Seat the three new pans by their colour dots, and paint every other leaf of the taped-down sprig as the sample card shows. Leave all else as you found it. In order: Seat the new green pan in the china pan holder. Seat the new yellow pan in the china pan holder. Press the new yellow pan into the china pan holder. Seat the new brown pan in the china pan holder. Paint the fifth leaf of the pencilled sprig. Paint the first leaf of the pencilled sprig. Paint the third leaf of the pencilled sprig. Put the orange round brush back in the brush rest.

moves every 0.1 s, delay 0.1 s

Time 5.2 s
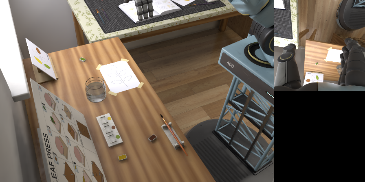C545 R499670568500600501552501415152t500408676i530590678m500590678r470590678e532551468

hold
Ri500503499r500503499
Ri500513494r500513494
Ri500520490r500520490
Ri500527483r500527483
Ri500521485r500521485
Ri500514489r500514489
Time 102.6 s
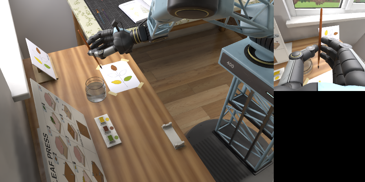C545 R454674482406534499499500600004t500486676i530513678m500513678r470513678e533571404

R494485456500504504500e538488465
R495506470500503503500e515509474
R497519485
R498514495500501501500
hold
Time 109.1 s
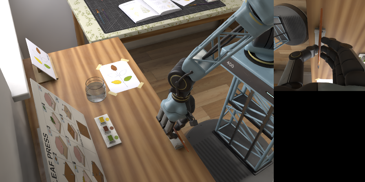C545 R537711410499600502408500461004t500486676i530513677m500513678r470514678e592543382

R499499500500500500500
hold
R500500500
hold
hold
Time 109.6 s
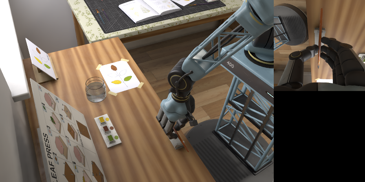C545 R536710410499600502408500461004t500486676i530513677m500513678r470514678e592543383

R500508501
R500517501
R499519501
R499515501
R501508500
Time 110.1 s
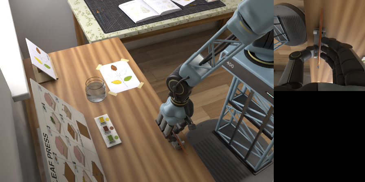C545 R536717410499600503408500461004t500486676i530513677m500514678r470514678e587546381

R500502500500500500500
hold
hold
Rt500507497i500497499m500495498r500495498
Rt500503499i500499499m500498499r500498499
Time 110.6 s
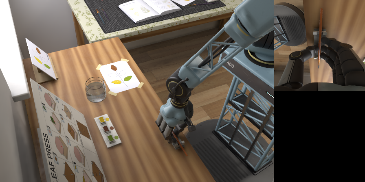C545 R536718410499600503408500461004t500486676i530513677m500514678r470514678e585548380

Rt500499500i500501500m500501500r500501500
hold
Rt500499500i500501500m500501500r500501500
Ri500501500m500501500r500501500
Rt500497500i500503500m500503500r500503500
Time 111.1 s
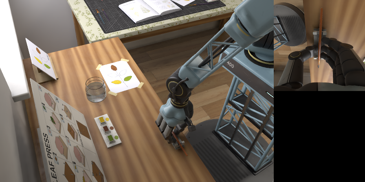C545 R536718410499600503408500461008t500484676i530515677m500515678r470515678e585548380

Rt500492499i500507500m500506500r500506500
Rt500490500i500508500m500508500r500508500
Rm500506500r500506500
Rt500496500i500503501r500503500
hold
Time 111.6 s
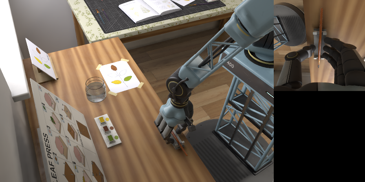C545 R536718410499600503408500461025t500475676i530523677m500523678r470523678e585548380

R500498500
R500487500
R500473500
R500458500
R500451500
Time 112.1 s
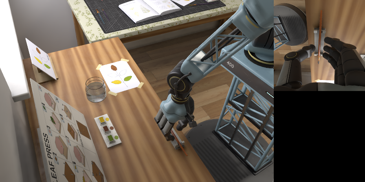C545 R536710410499600502408500461026t500475676i530523678m500524678r470523678e590544382

R500455500
R500466501
R499481500
R499493500
hold
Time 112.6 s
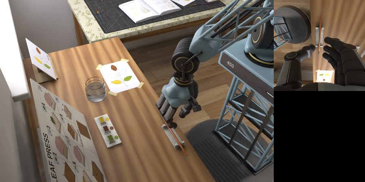C545 R536692410499600502408500461026t500475676i530523678m500524678r470523678e607534389

hold
hold
hold
hold
hold
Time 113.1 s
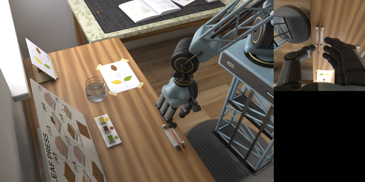C545 R536693410499600503408500461026t500475676i530523678m500524678r470523678e607534389

hold
hold
hold
hold
hold
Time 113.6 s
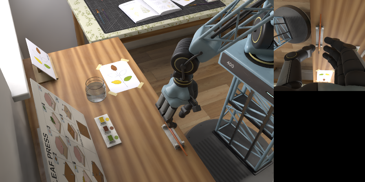C545 R536693410499600503408500461026t500475676i530523678m500524678r470523678e607534389

hold
hold
hold
hold
hold
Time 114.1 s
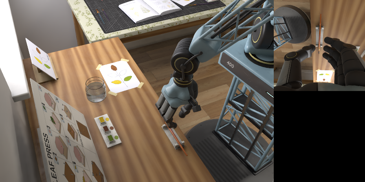C545 R536693410499600503408500461026t500475676i530523678m500524678r470523678e607534389

done
